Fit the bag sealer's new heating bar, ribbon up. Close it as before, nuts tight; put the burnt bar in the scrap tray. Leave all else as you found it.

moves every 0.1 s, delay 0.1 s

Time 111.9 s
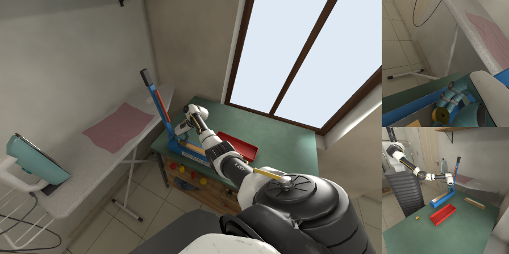C546 R481671390499600500401499487020t516528624i524563625m506564625r490543556l478542551e521607321 E467546

R500498499500520500500t500496500i500505500m500505500
R500499499500533500500t500496500
R500499498500545500500t500498500i500503500
R499498497500553500500i500503500r500500501l500500501
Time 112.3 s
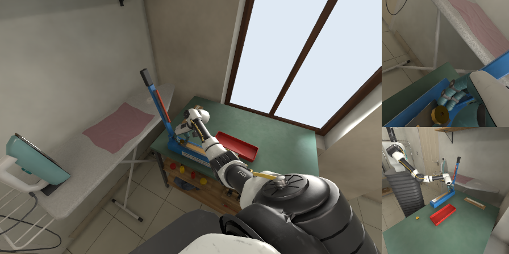C546 R481671390500600500402500518029t516524624i524567626m506569625r490543556l478542551e526614314 E467546

R499498498500556500500m500501500r500500503l501498503
R499498499500556500500t499500500r501497505l501497504
R499499499500555500500r500498506l500499503
R499499499501555499500r500499503l500499502
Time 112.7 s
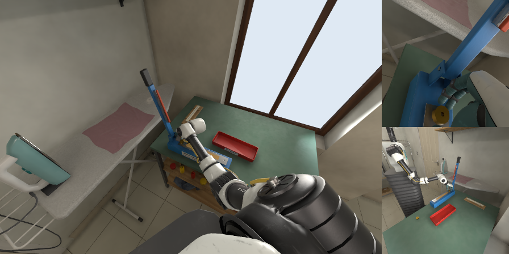C546 R481671390499600499438500579031t515524624i524570626m506570625r490541559l478540554e525624299 E467546

R499499499501555499500r500500502l500500502
R499499499500555499500r500500502
R499499499500557499500r500499503l501500502
R499498499500556499500r500500502
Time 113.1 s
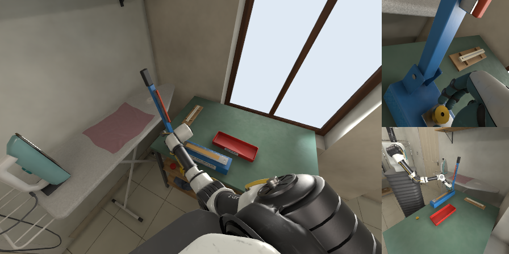C546 R481671390499600500505500600031t515524624i524570626m506570625r490540563l478540556e514626292 E467546

R499498499500551498500r500500502l500500502
R499498499500540498500l500500502
R499498499500523499500r500500502
R500498499r500500501
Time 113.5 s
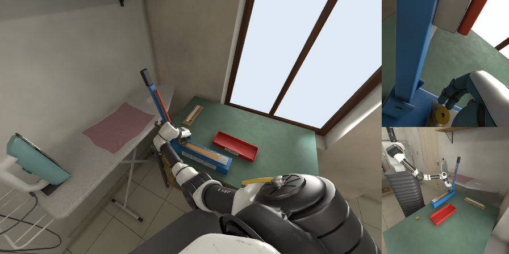C546 R481671390500600501562500579031t515524624i524570626m506570625r490540565l478539559e502619297 E467546

hold
hold
Rt500503500i500496500m500496500
Rt500505500i500494500m500495500
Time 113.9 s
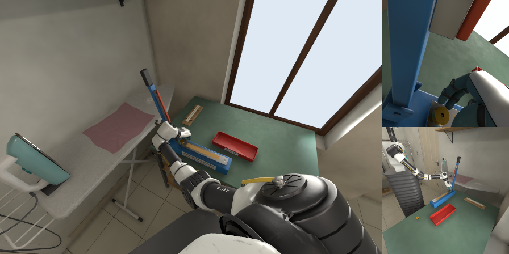C546 R481671390500600500564500577031t515524624i524570626m506570625r490540566l478539559e500618298 E467546

Rm500495500
Rt500504500i500494500m500495500
Rt500499500i500494500m500495500
Ri500494500m500499500
